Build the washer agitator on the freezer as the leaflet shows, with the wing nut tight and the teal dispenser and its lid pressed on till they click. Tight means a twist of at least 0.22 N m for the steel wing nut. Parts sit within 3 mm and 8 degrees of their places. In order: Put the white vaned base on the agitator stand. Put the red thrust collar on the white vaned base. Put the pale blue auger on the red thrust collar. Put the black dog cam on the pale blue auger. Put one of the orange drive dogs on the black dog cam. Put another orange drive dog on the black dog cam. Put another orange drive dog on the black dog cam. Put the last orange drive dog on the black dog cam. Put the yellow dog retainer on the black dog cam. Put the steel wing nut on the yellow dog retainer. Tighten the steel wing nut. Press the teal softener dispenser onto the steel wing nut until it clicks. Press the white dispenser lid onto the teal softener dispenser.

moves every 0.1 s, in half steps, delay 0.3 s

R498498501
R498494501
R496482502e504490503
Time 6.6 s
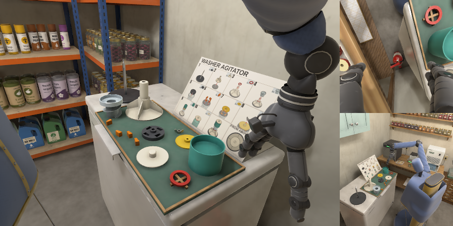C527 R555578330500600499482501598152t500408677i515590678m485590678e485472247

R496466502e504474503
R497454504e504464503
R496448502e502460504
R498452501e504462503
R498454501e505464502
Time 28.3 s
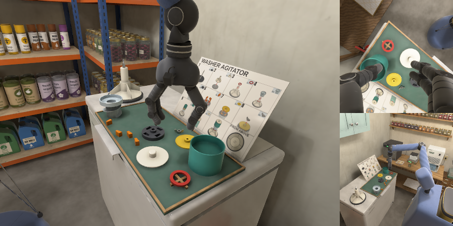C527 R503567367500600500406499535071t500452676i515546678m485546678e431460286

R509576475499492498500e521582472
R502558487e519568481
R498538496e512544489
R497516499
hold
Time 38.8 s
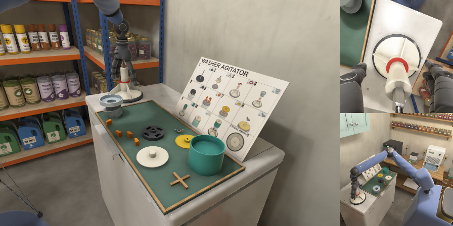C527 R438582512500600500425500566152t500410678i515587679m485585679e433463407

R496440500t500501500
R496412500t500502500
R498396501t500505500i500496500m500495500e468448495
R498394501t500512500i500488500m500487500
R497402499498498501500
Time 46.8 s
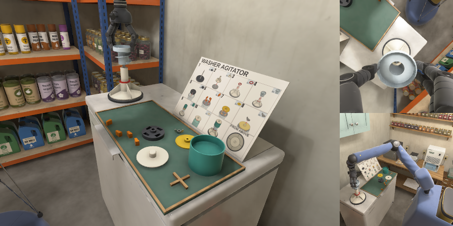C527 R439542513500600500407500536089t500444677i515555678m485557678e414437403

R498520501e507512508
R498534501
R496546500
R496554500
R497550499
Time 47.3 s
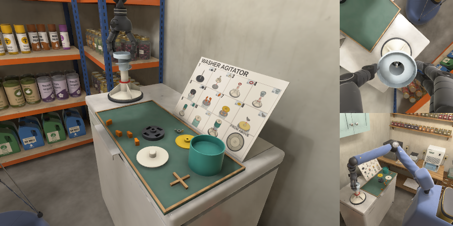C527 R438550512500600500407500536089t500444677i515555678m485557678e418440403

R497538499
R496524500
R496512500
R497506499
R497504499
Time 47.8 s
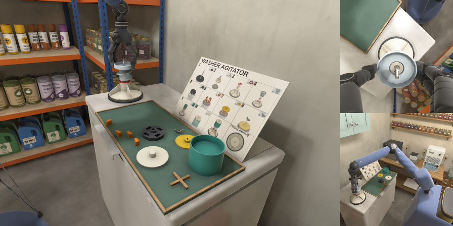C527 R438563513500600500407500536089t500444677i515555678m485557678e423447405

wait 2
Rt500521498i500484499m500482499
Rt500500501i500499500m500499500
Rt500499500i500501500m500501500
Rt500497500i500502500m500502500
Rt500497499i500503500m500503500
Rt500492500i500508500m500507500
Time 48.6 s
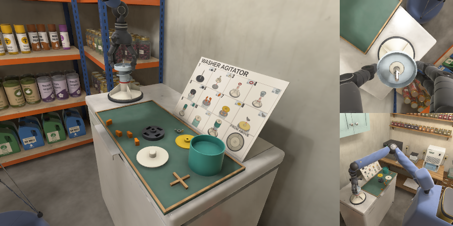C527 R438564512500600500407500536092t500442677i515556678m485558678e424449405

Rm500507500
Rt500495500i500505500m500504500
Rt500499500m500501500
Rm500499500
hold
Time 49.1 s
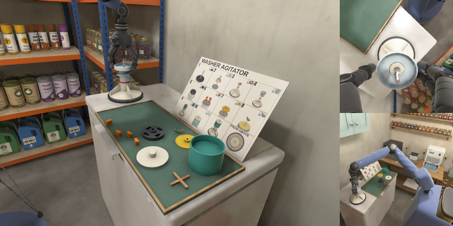C527 R438565512500600500407500536108t500434677i515564678m485565678e424449405

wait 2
R496470502e488486502
R496440500t500504500i500497500m500496500e477470499
R496422497t500512500i500489500m500488500
R503424489i500489500m500488500
R518458461500496500500t500509500i500489500m500488500
R530492434500494500500i500488497m500488496
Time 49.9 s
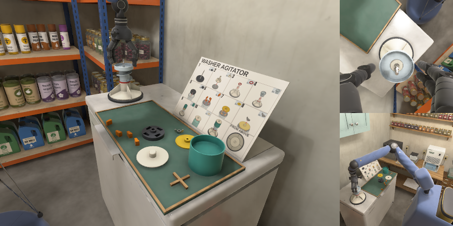C527 R438557512500600500407500536105t500436677i515563678m485563678e422445404

R540516415498494501500t500503500i500488493m500488492e530496434
R542524409498492501500t500505500i500488488m500487486e530498429
R540528410500492500500t500510493i500487485m500488486e533506427
R538530411499492498500t500512489i500489489m500489490
R539534408499492498500t500512485i500491494m500497496
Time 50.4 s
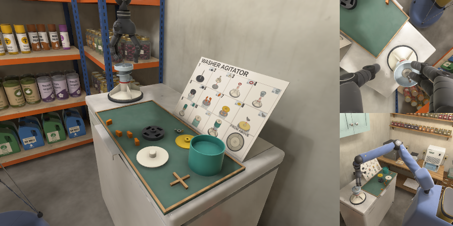C527 R446552496500600500405500532073t500447677i515543674m485542672e424439391

R540536410500492500500t500511488i500498498m500498499
R543536411498492501500t500508492i500497499m500497499e538530427
R542538409497492499500t500506497e542542427
R539538413499492498500t500501504i500494498m500495498e540542426
R537538414500492500500t500493505i500499500m500499500e542552423
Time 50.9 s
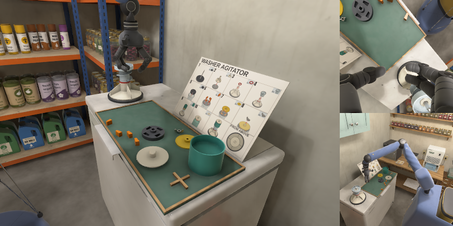C527 R458561471500600501403500524043t500465660i515530660m485532661e433441368

R537540414500492500500t500499499e537552425
R540544415499492498500i500502501e523538433
R540544415497492499500e518536436
R537544416497494499500t500503499e527558428
R538548416499494498500e525562425
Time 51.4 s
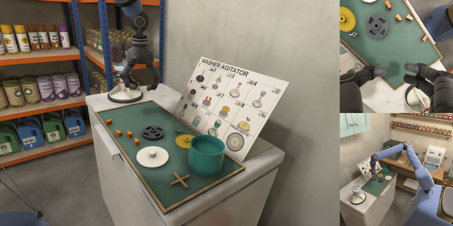C527 R470574446500600501401500516039t500465661i515527660m485528660e443453345

R539550417499492498500t500502500e514546433
R532548428500494500500e508536448
R525546441499496498500e513546452
R517540459499496498500e518556463
R508532477e515544481
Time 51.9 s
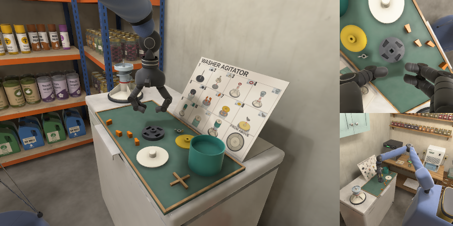C527 R481588422500600501400500509036t500469659i515528660m485528660e448466325

R502514492e508522493
hold
R496496500
hold
hold
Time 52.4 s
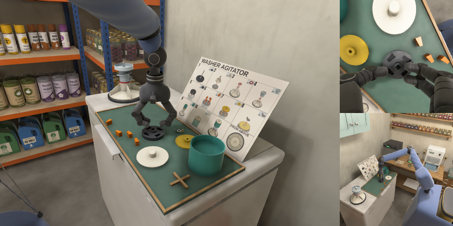C527 R485597414500600501400500507036t500470659i515528660m485528660e451476316

R496508500
R494520501
R496528500
R496530500
R496520500
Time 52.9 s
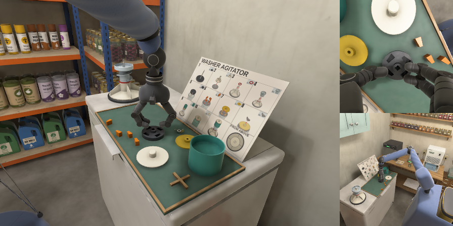C527 R485598414500600500400500507036t500470659i515528660m485528660e451476316

R498508501
hold
hold
Rt500504500i500496500m500496500
Rt500505500m500495500
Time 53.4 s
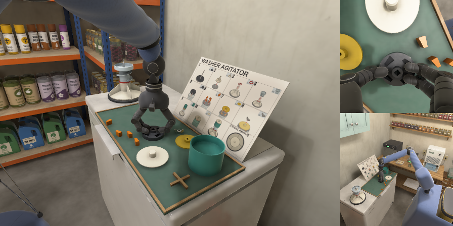C527 R485604414500600500400500507036t500470658i515528660m485528660e453480316

Ri500496500
Rt500503500i500496500m500496500
Ri500496501m500496501
R496500500t500502501i500496501m500496501
Rt500503501i500496501m500496501
Rt500504500i500496500m500495500
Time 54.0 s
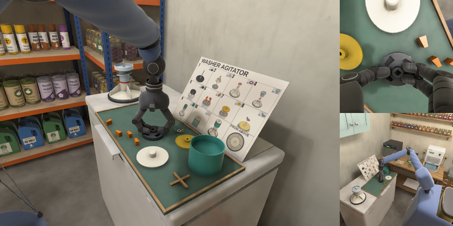C527 R485604414500600500400500507025t500475658i515523659m485523660e453480316

Rt500504500i500495500m500495500
Rt500504500i500495500m500501500
Rt500499500i500501500m500499500
Rt500501499i500499499m500498499
Rm500496499
Rt500503499m500496499
Ri500498500
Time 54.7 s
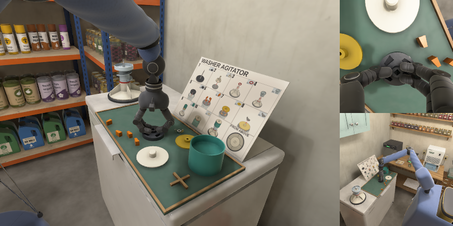C527 R485604414500600500400500507017t500478659i515518660m485519660e453480316

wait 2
R494478506
R491452516500502500500e493476513
R481434540
R469426560499504498500
R463430570
R463436575498502501500e495466562
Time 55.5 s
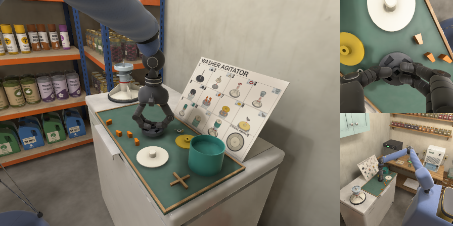C527 R484598416500600501400500508016t500479658i515517660m485518660e452477317

R462438577499502503500e492466566
R462438577500504500500e491470564
R462440577e492474561
R461442578500502500500e490474565
R461444578501502502500e485470569
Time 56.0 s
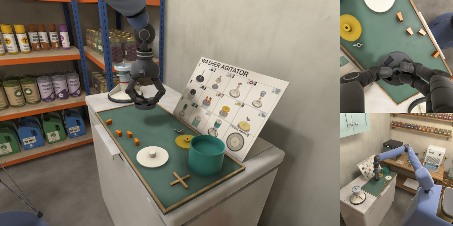C527 R474580437500600500401500511016t500479658i515517660m485518660e449466332

R461446578501502502500e471450573
R460444581500504500500e467448577
R458446582e474468573
R458448582500502500500e477480571
R461450583500502500500e477484571
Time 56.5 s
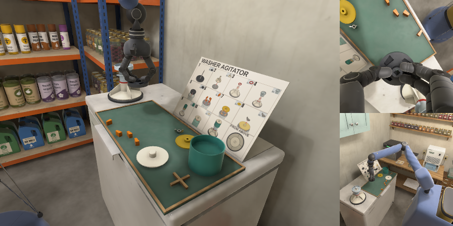C527 R464565458500600500401500513016t500479658i515517660m485518660e444455351

R461454583500504500500e464470576
R457456585e452460579
R455456586500502500500e455472577
R457460585e464488576
R458468586502502499500e468498579
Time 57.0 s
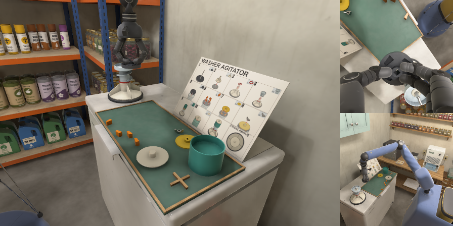C527 R453552482500600499401500516016t500479658i515517660m485518660e435446373

R458478586502504499500e468506579
R461500578e476516574
R467520561e488522561
R481528536
R491526512
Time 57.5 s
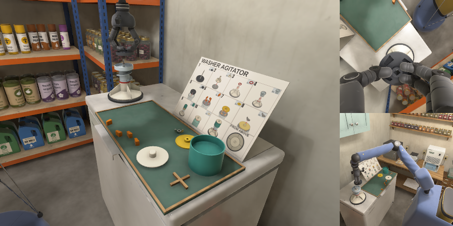C527 R442544506500600500402500519016t500479658i515517660m485518660e423441395

R496514500
R497502499
hold
hold
R496498502
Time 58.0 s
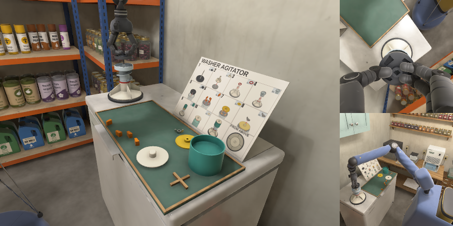C527 R439550512501600500402501519016t500479658i515517660m485518660e422445403

hold
R496500502
R496502502
R495508503
R496514500
R496518500
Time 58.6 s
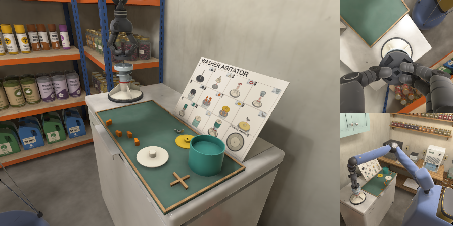C527 R439551513501600500402501519016t500479658i515517660m485518660e422445403

R496522500
R496520500
R497514499
R498508501
R498508501
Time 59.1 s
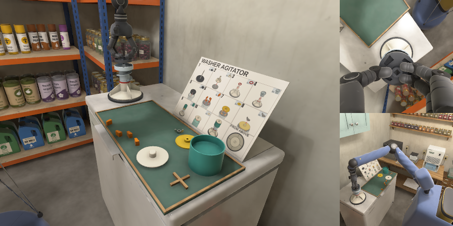C527 R438555513501600500402501519016t500479658i515517660m485518660e424448404

R497512499
R497520499
R498522501
R496516502
R496508500
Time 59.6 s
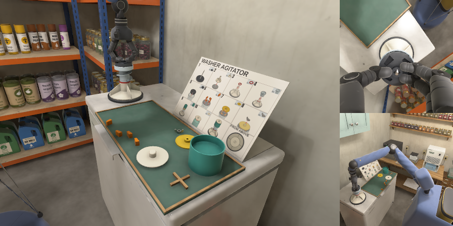C527 R438560513501600500402501519016t500479658i515517660m485518660e426450404

hold
hold
R497500499t500501499m500498499
R497498499t500500501i500500501m500500501
Rt500498500i500502500m500502500
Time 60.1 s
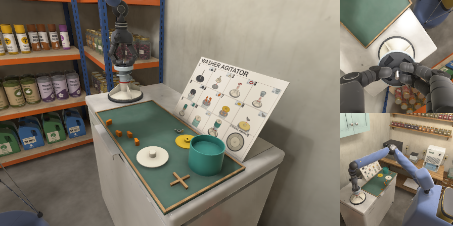C527 R439563513501600500402501519017t500478658i515517660m485518660e427452404

Rt500497500i500503500m500503500
R496498500t500496500i500505500m500504500
Rt500493500i500508500m500508500
Rm500508500
Rt500497500
Rt500501500m500502500
hold
Rt500501500
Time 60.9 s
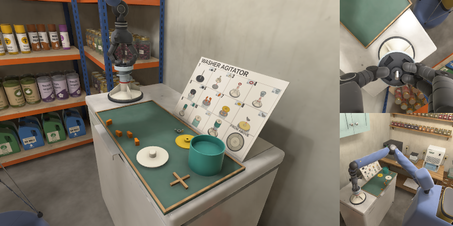C527 R438563513501600500402501519031t500471658i515524660m485525660e427452404

Rm500499500
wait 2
R498486501
R498472501e488488504
R496462500e486482503
R496462500500500500500e488486502
R498474501
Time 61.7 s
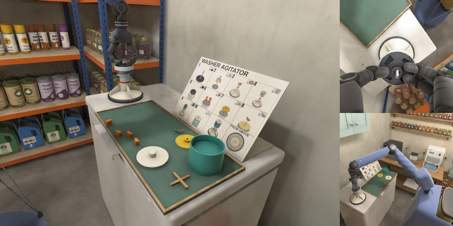C527 R439561513500600500402500519032t500472658i515526660m485526660e427452404

hold
hold
hold
Rt500500501i500501501
Rt500493507i500508507m500508507
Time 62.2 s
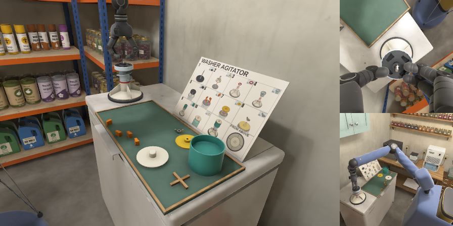C527 R439555513500600500402500519032t500472658i515526660m485526660e424448403

Rt500476517i500527518m500527518
Rt500452519i500549518m500549519
Rt500451512i500554510m500554510
Rt500464502
Rt500479497i500519497m500518497
hold
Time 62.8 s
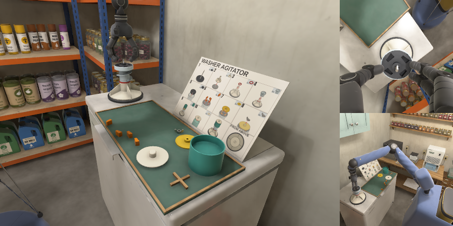C527 R439555513500600500402500519081t500448675i515552677m485552677e424448404

Ri500502499
R496494500t500504500i500496500m500496500
R496472500t500512500i500487500m500488500
R499452498500502500500t500512500m500488500
R500452484500508500500t500510500i500489500m500489500
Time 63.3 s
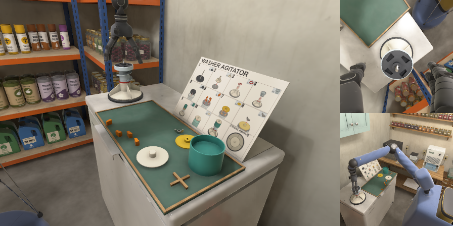C527 R439555513500600500402500519152t500408677i515590678m485590678e424448404

R504464466500514500500t500507500i500489500m500489500
R511484449498520501500t500506500i500488500m500489500
R514502438498522501500t500506499i500488500m500489500e515488448
R516512432500522500500t500507499i500488500m500489500e511480441
R513514432500522500500t500507500i500488500m500489500e520494441
